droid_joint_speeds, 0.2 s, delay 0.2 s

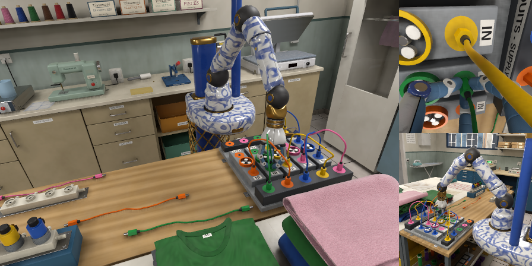R joints -14 34 -8 108 -6 30 45, 545 28 67, 17 -12 -98, 83 -52 20, 11, tips 0 -14 144, 12 7 143, -11 7 143. Torso joints 585. Base. Camera 1168 -388 612, -85 21 -48, 27 96 -7

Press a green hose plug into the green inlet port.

[0.00, 0.00, 0.00, 0.00, 0.00, 0.00, 0.00, 0.86, 0.000, -0.008, 0.000, 0.000, 0.000, 0.000, -0.005, 0.002, 0.000, 0.000, 0.000, 0.000, 0.00]
